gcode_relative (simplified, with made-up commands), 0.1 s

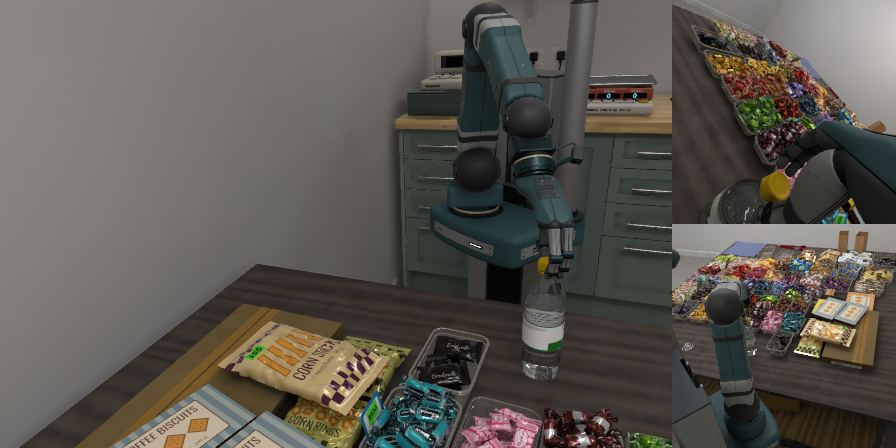R 314 434 215, 0 0 -100, 53 85 0, 43, tips 15 19 124, 21 76 125, 4 77 125. Camera 947 924 601, -43 -82 -37, -87 49 -8

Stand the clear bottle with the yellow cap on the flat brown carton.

G91 G1 X0.1 Y0.4 Z-1.0 A0.0 B0.0 C0.0 S38.8
M100 (thumb) 0.1 -9.2 1.7
M100 (index) 0.0 7.1 0.7
M100 (middle) 0.0 3.5 1.7
